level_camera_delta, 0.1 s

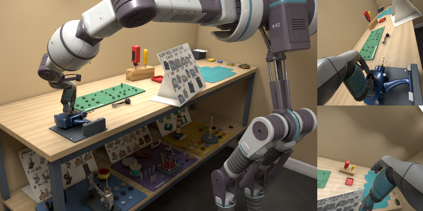R 165 17 1769, 0 100 0, -44 0 90, 119, tips 21 -14 152, 30 130 154, 6 130 155. L -369 505 1196, -1 100 2, 0 2 -100, 10, tips 24 -35 134, 26 -76 136, 8 -56 78. Base. Camera 584, 1 37 93, 100 -3 0

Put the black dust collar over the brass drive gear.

R500500500t500500500 L500504500500500500490t500493498i501507497m500500500 B500500500
